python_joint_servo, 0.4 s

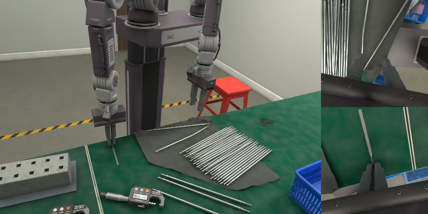R joints 58 76 105 -3 -1 -36, 225 -454 779, 0 1 -100, -33 -94 -1, 5. L joints -46 64 93 0 23 -52, 336 -106 872, 0 0 -100, -99 15 0, 38. Torso joints 792. Camera 803 -750 1358, -61 57 -55, 65 76 6
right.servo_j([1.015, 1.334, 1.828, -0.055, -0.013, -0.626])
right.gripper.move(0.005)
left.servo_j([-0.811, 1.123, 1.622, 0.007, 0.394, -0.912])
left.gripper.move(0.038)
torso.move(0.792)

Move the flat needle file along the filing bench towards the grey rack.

right.servo_j([1.017, 1.392, 1.781, -0.102, -0.035, -0.582])
right.gripper.move(0.020)
left.servo_j([-0.812, 1.124, 1.620, 0.006, 0.395, -0.911])
